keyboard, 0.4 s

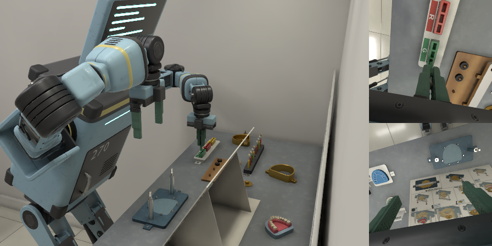R -95 358 941, 0 100 0, 39 0 92, 110. L 72 613 1419, 0 100 1, 93 0 -38, 5. Base. Camera 693, 0 35 94, 100 0 0

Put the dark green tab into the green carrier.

L> f5 s1 x4
